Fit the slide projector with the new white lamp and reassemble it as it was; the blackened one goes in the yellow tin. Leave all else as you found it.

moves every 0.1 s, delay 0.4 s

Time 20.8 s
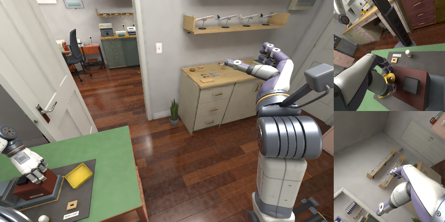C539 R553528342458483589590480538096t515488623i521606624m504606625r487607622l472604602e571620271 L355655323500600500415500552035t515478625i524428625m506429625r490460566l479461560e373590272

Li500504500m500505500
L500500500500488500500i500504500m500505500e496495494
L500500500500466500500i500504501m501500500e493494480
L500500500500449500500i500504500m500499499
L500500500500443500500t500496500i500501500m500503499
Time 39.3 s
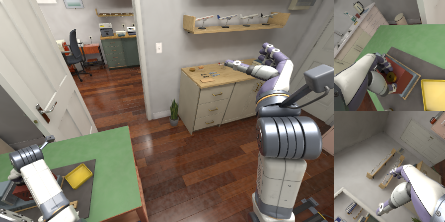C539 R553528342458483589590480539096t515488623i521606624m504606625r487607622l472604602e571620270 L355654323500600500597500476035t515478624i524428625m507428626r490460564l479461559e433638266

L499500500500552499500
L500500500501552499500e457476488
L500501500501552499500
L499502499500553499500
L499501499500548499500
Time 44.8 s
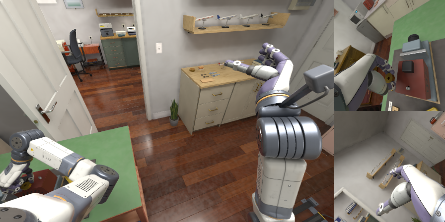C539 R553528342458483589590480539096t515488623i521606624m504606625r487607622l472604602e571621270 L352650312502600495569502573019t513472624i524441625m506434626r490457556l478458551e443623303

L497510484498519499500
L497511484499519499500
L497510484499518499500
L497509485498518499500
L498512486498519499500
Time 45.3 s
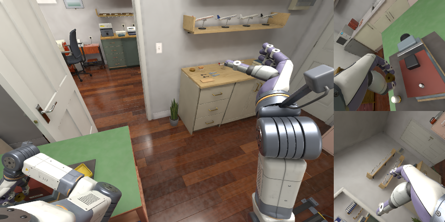C539 R553528342458483589590480539096t515488623i521606624m504606625r487607622l472604602e571621270 L350654303501600492589503545019t515472624i524441625m506434626r490457556l478458551e446630291

L498513488498519499500t501487496i499504499m500510496
L498514490499515499500t501489497i499502499m500508496
L498517490499512499500
L498525491
L499532492m499508497
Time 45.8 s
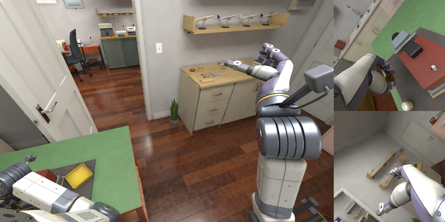C539 R553528342458483589590480539096t515488623i521606624m504606625r487607622l472604602e571621270 L349660295500599488599502513019t515472624i524441625m506434626r490457556l478458551e448636278

L500537495
L500538498t500488497i499503499
L500535500
L500529500t500486496i499504499m500509497e498503487
L500521500t500485496i499505499m500510497
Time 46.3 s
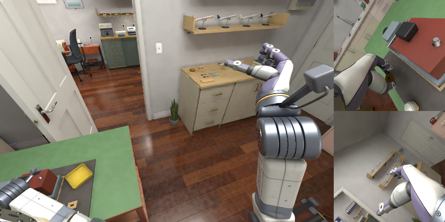C539 R553528342458483589590480539096t515488623i521606624m504606625r487607622l472604602e571621270 L348673291499599487600501499020t515472624i524440625m506434625r490457556l478458551e449639268

L500514500t500487496i499504499m500509497
L500506500t500489497i499503499m500508497
L500502500500501500500
hold
Li500503499
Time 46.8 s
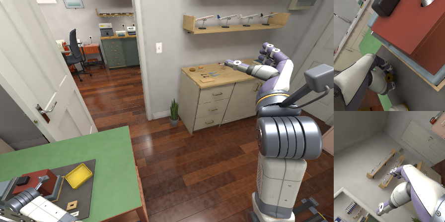C539 R553528342458483589590480539096t515488623i521606624m504606625r487607622l472604602e571620271 L348687291499599487600501500020t515472624i524440625m506434626r490457556l478458551e449640263

Lt499489497
Lt500495499i500501500m500504499
L500500500t500499500i499500500m500501500
L500499500t500502500i499498500m500498500
Lt500504500i500496500m500496500
L500496500t500510500i500485500m500490499r500501502l500501501
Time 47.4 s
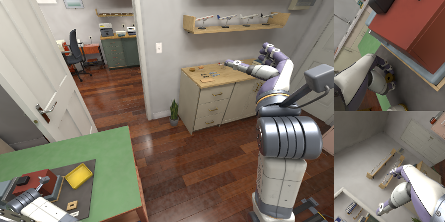C539 R553528342458483589590480539096t515488623i521606624m504606625r487607622l472604602e571620271 L348688291499599487600501499020t515472624i524440625m506434626r490457556l478458551e449640263

L500490500t500512500i501484500m500489499r500500504l501503503
L500480500t500508500m500492500r500501504l501502505
L500470500t500503500m500497500r500502507
L500460501r500502505l500500502
L499452502r500501504l500500502
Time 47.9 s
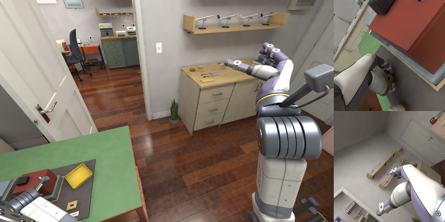C539 R553528342458483589590480539096t515488623i521606624m504606625r487607622l472604602e571620271 L348688290499599487600501499030t515477624i523434625m506429626r490457556l478459551e449640262

L498452505r500500502
L498461508r500500502l500500502
L498473510499504500500
L498481510497511502500l500500502
L499486510496516503500
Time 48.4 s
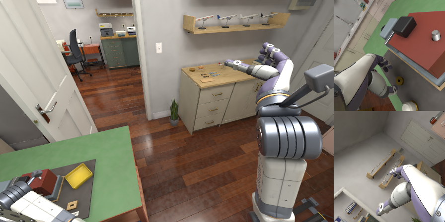C539 R553528342458483589590480538096t515488623i521606624m504606625r487607622l472604602e571620271 L348671291499599487600501499048t515485624i524422625m506422625r490460564l478461556e448639265

L499488509496518503500l501500501
L498489511496519503500
L498490512496519503500
L498491513496519503500
L498491514496519503500
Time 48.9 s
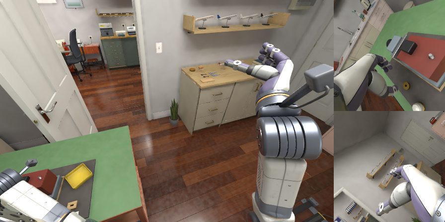C539 R553528342458483589590480539096t515488623i521606624m504606625r487607622l472604602e571620270 L347657295495599484599503486048t515485624i524422625m506422625r490460566l478461559e443639266

L498491514496519503500
L498491514496518503500
L498492514496519503500
L497492515496519504500
L497492515496519503500
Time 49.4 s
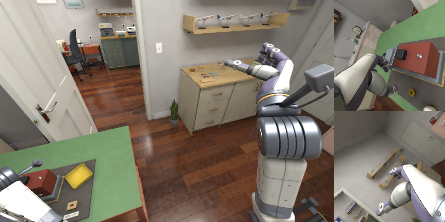C539 R553528342458483589590480539096t515488623i521606624m504606625r487607622l472604602e571620271 L346652301483597480588506453048t515485624i524422625m506422625r490460566l479461559e438639259

L497492515496519503500
L497492514496518503500
L497492514496518503500
L498493514496519503500
L498495513496519503500
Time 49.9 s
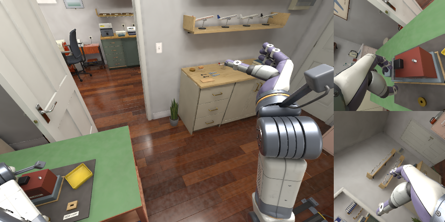C539 R553528342458483589590480539096t515488623i521606624m504606625r487607622l472604602e571620271 L344647309471594481568506426048t515485624i524422625m506422625r490460566l479461559e429638253

L498500511496517503500
L498506509497512502500
L499514507499507501500
L499524504
L500527501500501500500
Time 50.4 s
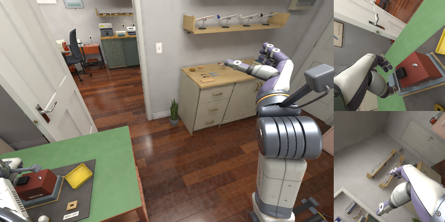C539 R553528342458483589590480539096t515488623i521606624m504606625r487607622l472604602e571620271 L342643316460590485539502408048t515485624i524422625m506422625r490460566l479461559e419635248

L500523500
L500513500
L500506500
hold
hold
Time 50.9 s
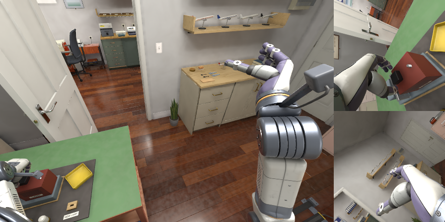C539 R553528342458483589590480539096t515488623i521606624m504606625r487607622l472604602e571620271 L341652319457589487528500404048t515485624i524422625m506422625r490460566l479461559e418635246

Lt500495500i500505500m500505500
hold
Lt500495500m500505500
Lt500496500i500504500m500505500
Lt500496500i500504500m500505500
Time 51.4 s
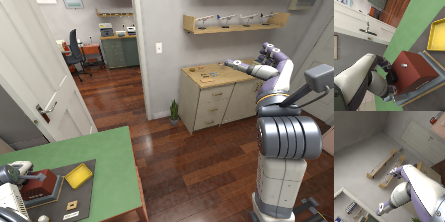C539 R553528342458483589590480539096t515488623i521606624m504606625r487607622l472604602e571620271 L341655320456589488528500404047t515484624i524422625m506422625r490460566l479461559e419635245

Lt500496500i500504500m500505500
Lt500496500i500504500m500505500
Lt500496500i500504500m501500500
Lt500501500i500504500m500499500
Li500504500
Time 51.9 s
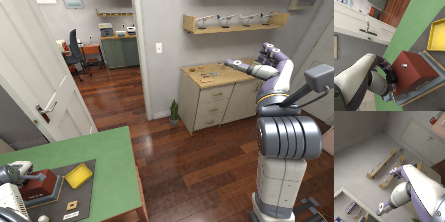C539 R553528342458483589590480539096t515488623i521606624m504606625r487607622l472604602e571620271 L341655320456589488528500404033t515477624i523428625m506430625r490460566l479461559e419635245

Lt501487497i500505499m500508498r500500499l500500499
Lt502473492i499511497m500514495r500500497l500500498
Lt503464486i498517494m499518492l500500497
Lr500500497
L500497500i498517495m499518493r500500497l501499498
L500489500t503473491i499513497m500514495r500500497l501499498
L499477500t502476492i499512497m500513495r500500497l501499498
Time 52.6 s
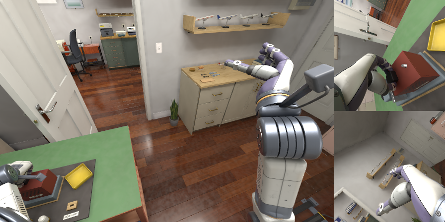C539 R553528342458483589590480539096t515488623i521606624m504606625r487607622l472604602e571620271 L341655320456589488528500404028t515475624i523432625m507432625r490460565l479461558e419635245

L500465500t502473491i499514496m499515495r500500497l500500498
L500454500t502469489i498516495m499516494l500500498
L500446500t503466486i498517494m499518492r500499497l500500498
L497445496l500499498
L493450489m499518493e477488510
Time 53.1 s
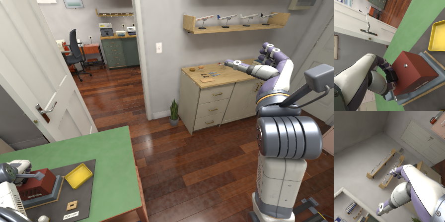C539 R553528342458483589590480539096t515488623i521606624m504606625r487607622l472604602e571620270 L342651319457589487528500404027t516474624i523432625m507432625r490460561l479460555e418635245

L486466477r499499499
L478491464500500499500
L472510455500500498500
L470516452501499498500t502467487r500499499l500499499
L471518454
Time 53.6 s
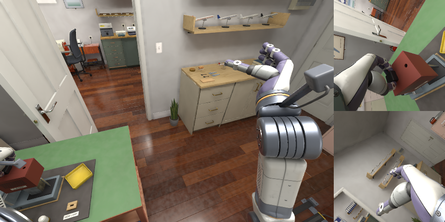C539 R553528342458483589590480539096t515488623i521606624m504606625r487607622l472604602e571620270 L340626317456589487528500404026t516474624i523432625m506432625r491459557l479459552e407630249

L472519455500500499500
L474523459500500499500
L479528466e506501488
L485534475
L491537484
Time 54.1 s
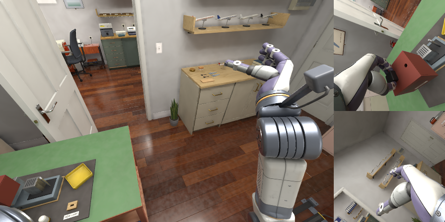C539 R553528342458483589590480539096t515488623i521606624m504606625r487607622l472604602e571621271 L327629297459590488528500404026t516474624i523432625m506432625r490458556l478458551e406629240

L496539492500500500500
L499540498
L500538500
L501535500e510506506
L501527500
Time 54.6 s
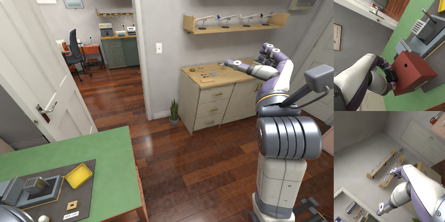C539 R553528342458483589590480539096t515488623i521606624m504606625r487607622l472604602e571620271 L317644281460591488528500404026t516474624i523432625m506432625r490458556l478458550e410629233

L501518501
L501510500
L501504500
hold
hold
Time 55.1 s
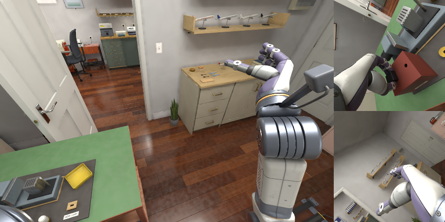C539 R553528342458483589590480539096t515488623i521606624m504606625r487607622l472604602e571620271 L317663280460591488528500404026t516474624i523432625m506432625r490458556l478458550e415632234

hold
L499502499500500499500t501474491i499513496m500514495
L499501499t500491498i500504499m500505499
Lt500501500i500499500m500499500
L499500499t500503500i500497500m500497500
L499495500t500504500i500495500m500495500
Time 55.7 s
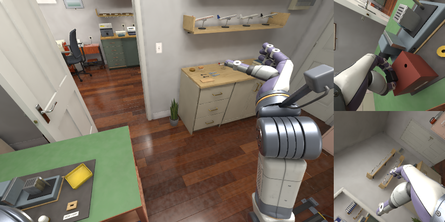C539 R553528342458483589590480539096t515488623i521606624m504606625r487607622l472604602e571620271 L317665280459591488528500404026t515474624i523432625m506432625r490458556l478458550e415632234

L500488500t500517499i500482500m500484499r500500503l500502504
L501477501t500515500i500485500m500486500r500501504l500501503
L503471505t500510500i500492500m500491500r500502507l501502506
L512474518500500501500r500500504l500501502
L522483532499500502500r500500504l501502503e510507515
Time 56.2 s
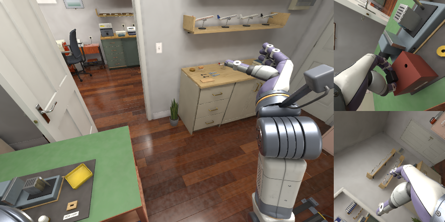C539 R553528342458483589590480539096t515488623i521606624m504606625r487607622l472604602e571620271 L317665280460591488528500404033t515477624i523429625m506429626r490458556l478458550e415632234

L528491541499500502500r500500502l501501503e515510521
L530494545499500502500r500500502l501500504e516510523
L530496544499500502500r500500502l500500502e516509522
L531496543500500502500l500500501e517508523
L530496542500500502500r500501501e516507523
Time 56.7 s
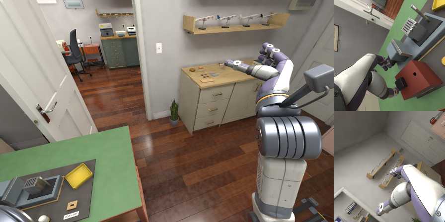C539 R553528342458483589590480538096t515488623i521606624m504606625r487607622l472604602e571620271 L321654287459590488528500404060t515491624i523416625m506416626r490459563l478461556e415633236

L529498542499500502500e516506524
L524508536499501502500e516504519
L519519527
L510528513
L503529504
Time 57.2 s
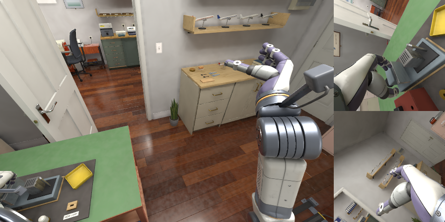C539 R553528342458483589590480538096t515488623i521606624m504606625r487607622l472604602e571620271 L337651309455589487529500404060t515491624i523416625m506416626r490459566l479461559e424637248

L500525499
L500518500
L500509500
hold
L500500500
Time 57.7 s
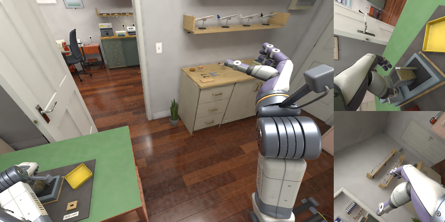C539 R553528342458483589590480539096t515488623i521606624m504606625r487607622l472604602e571620270 L344660320454588486528500404060t515491624i523416625m506416626r490460566l479461559e431639253

hold
hold
Lt500495500i500505500m500505500
hold
Lt500495500i500505500m500505500
Lt500496500i500505500m500506500
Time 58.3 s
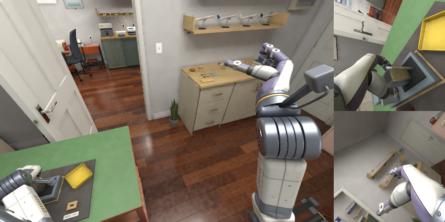C539 R553528342458483589590480539096t515488623i521606624m504606625r487607622l472604602e571621271 L344665320454588487528500404060t515491624i523416625m506416626r490460566l479461559e432639252

Lt500496500i500505500m500506500
Lt500496500i500505500m500506500
Lt500496500i500505500m500502500
Lt500498500i500501500m500502499
Lt501491499i500504499m500505498r500500498l500499498
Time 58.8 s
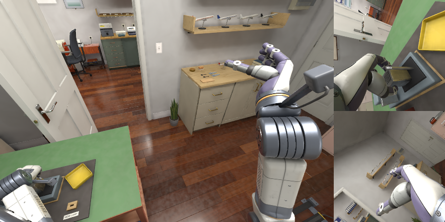C539 R553528342458483589590480539096t515488623i521606624m504606625r487607622l472604602e571621270 L344665320454588487528500404046t515485624i523423625m506423626r490460566l479461559e432639252

Lt501484497i499507498m500508497r500500497l501500497
L500496500t501483497i499508499m500508498
L500489500t501482497i499509499m500509498r500500497l501499497
L500478500r500500497l501500498
L500468500l500500498
L499461504r500500497l500500498e489498511
L497460511
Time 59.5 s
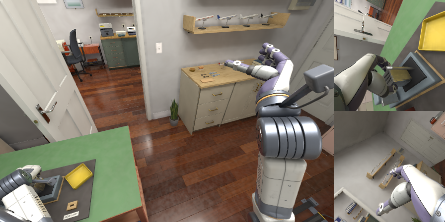C539 R553528342458483589590480539096t515488623i521606624m504606625r487607622l472604602e571621270 L344664320454588487528500404041t515482624i523426625m506426625r490460563l479461557e432639252

L495477521r500499497l500499498
L492507532
L491531539
L491538541r499499499l500499499
L492539538
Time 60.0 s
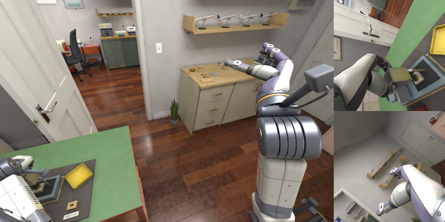C539 R553528342458483589590480538096t515488623i521606624m504606625r487607622l472604602e571620271 L343647323454588487528500404040t515482624i523426626m506426625r490460559l479460553e427638256

L493538530
L496537520r500499499l500499499
L498534509
L500528502
L500519500e505501501
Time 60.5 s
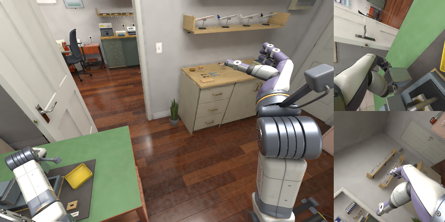C539 R553528342458483589590480539096t515488623i521606624m504606625r487607622l472604602e571620270 L339662342454588486528499404040t515482624i523426626m506426625r490458557l478459552e423635268

L500510500
L500504500
hold
hold
hold
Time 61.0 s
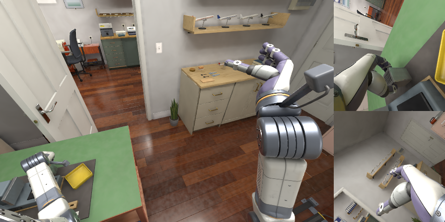C539 R553528342458483589590480539096t515488623i521606624m504606625r487607622l472604602e571620271 L338676346454588487528500404040t515482624i523426626m506426625r490458556l478458551e423634271

hold
Lt501487498i500506499m500507499
Lt500496500i500502500m500502500
L500500500t500501500i500499500m500499500
L500499500t500503500i500497500m500497500
L500494500t500505500i500495500m500495500
L500486500t500505500i500494500m500494500r500500503l501502502
L500476499t500503500i500496500r500501504l500501503
L501468495m500498500r500500505l501502506
L504467481t500499500r500500504l500501503
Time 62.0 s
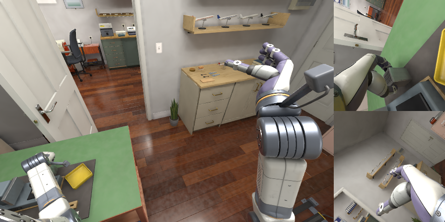C539 R553528342458483589590480539096t515488623i521606624m504606625r487607622l472604602e571620271 L338677346454588487528500404044t515484625i524424626m506424626r490458556l478458551e423634271

L508471466501501498500r500500504
L510476455501502497500r500500502l500500502
L510481452500502497500r500500502e508506467
L509495458500501497500
L507511468500501498500r500501501l500500502
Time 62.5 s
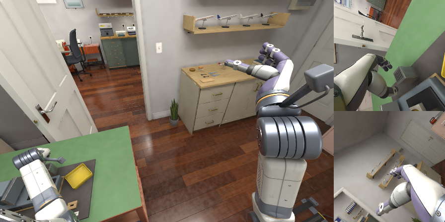C539 R553528342458483589590480539096t515488623i521606624m504606625r487607622l472604602e571620270 L339664342454588487528500404054t515488625i524419626m506419626r490458561l479460556e423635269

L504525482r500501501
L501531493
L500526500r500501501l501501501
L500518500
L500509500
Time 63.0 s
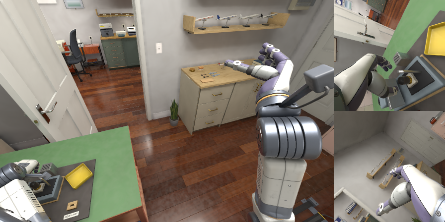C539 R553528342458483589590480539096t515488623i521606624m504606625r487607622l472604602e571621271 L344659322457590489525500403053t515487625i524419626m506419626r490458564l478460558e427638254

hold
hold
hold
Lt500495500i500505500m500506500
hold
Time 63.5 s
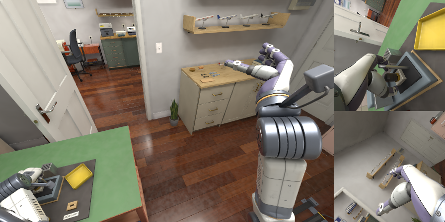C539 R553528342458483589590480539096t515488623i521606624m504606625r487607622l472604602e571620270 L344670320457590489525500403053t515487625i524419626m506419626r490460566l479461560e430639250

L500500500t500495500i500505500m500506500
Lt500496500i500506500m500506500
Lt500496500i500506500m500506500
Lt500496500i500506500m500506500
Lt500495500i500506500m500506500
Lt500495500i500506500m500506500
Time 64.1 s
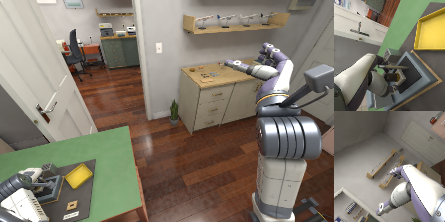C539 R553528342458483589590480539096t515488623i521606624m504606625r487607622l472604602e571620270 L344670320457590489525500403043t515482625i524424626m506425626r490460566l479461560e430639250

Lt500495500i500506500m500506500
Lt500495500i500506500m500506500
Lt500494500i500506500m500501499
Lt500494500i500502500
Lt500494499i499504499m500506498
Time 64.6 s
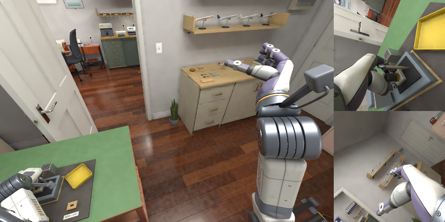C539 R553528342458483589590480539096t515488623i521606624m504606625r487607622l472604602e571620270 L344670320457590489525500403028t515476625i524433626m506434626r490460566l479461560e430639250

Lt501485495i498509496m499511496r500500498l500499498
Lt501482494i498512496m499513496r500500497l501500497
Lt502481493m499512495
Lt502480493m500512495r500500497l501500497
L500496499t502479493i498511496r500500497
L500492500l500500497
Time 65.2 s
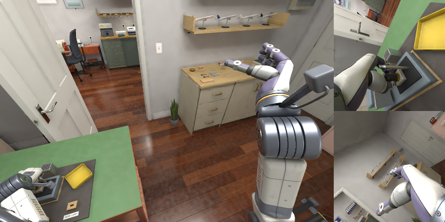C539 R553528342458483589590480539096t515488623i521606624m504606625r487607622l472604602e571620271 L344670320457590489525500403019t515471625i524437626m506437626r490460565l479461559e430639250

L500488500t501476491i498513495m499513494r500500497l500500498
L500486500t501475491l500500498
L501487500r500499497l500499498
L501490499
L501496500
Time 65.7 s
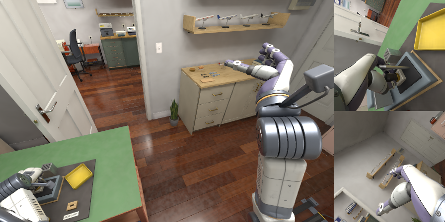C539 R553528342458483589590480539096t515488623i521606624m504606625r487607622l472604602e571620270 L344669320458590489525500403018t516471624i523438626m506438626r490460561l479461555e430639250

Lr499499499l500499499
hold
L500500500
Lr500499499l500499499
L500494500t502478492i498511496m500511495
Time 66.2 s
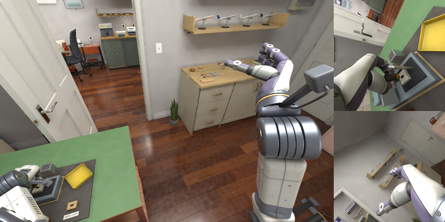C539 R553528342458483589590480538096t515488623i521606624m504606625r487607622l472604602e571620271 L344664320457590489525500403018t515471624i524439625m506438625r490459557l479460552e429638251

L500485500t501480493i498510497m500510496r500498499e498500504
L500472500t501482494i499509497e494499506
L500460500t501483495m500509497e489497508
L508456505i499508497m500508497
L522462512t501484495
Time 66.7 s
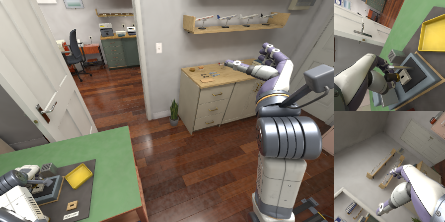C539 R553528342458483589590480538096t515488623i521606624m504606625r487607622l472604602e571620271 L344663320457590489525500403018t515471624i524439625m506438625r490458556l478458551e428638251

L535479520i498507498
L543498525
L546512527
L546518527t501485496
L544523526m500508497e521503494
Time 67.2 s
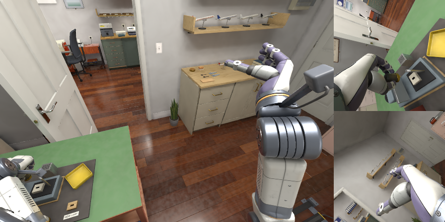C539 R553528342458483589590480538096t515488623i521606624m504606625r487607622l472604602e571620271 L348646322457590489525500403018t515472624i524439625m506438626r490457556l478458551e426637255

L538531522e504502481
L529541516e490500473
L519548510e481498472
L510547505e478496475
L504539502e480495482
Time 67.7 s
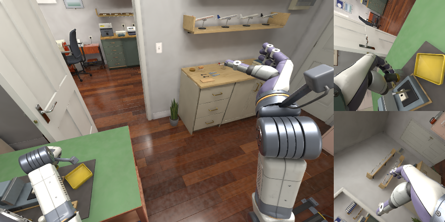C539 R553528342458483589590480538096t515488623i521606624m504606625r487607622l472604602e571620270 L370650335457590489525500403018t515472624i524439625m506438626r490457556l478458551e439640258

L501525500e486496490
L500511500500500500500e493498495
hold
hold
hold
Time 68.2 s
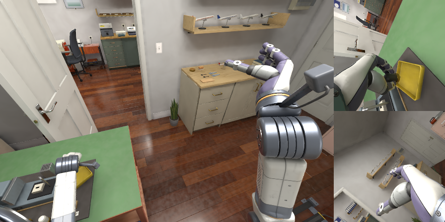C539 R553528342458483589590480539096t515488623i521606624m504606625r487607622l472604602e571620271 L380672341457590489525500403019t515472624i524439625m506438626r490457556l478458551e431639246

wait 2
L500506499501500500500e495499494
L500512499503500501500e490497490
L500515499e489496490
L500513499e491497494
L501510500e492497497
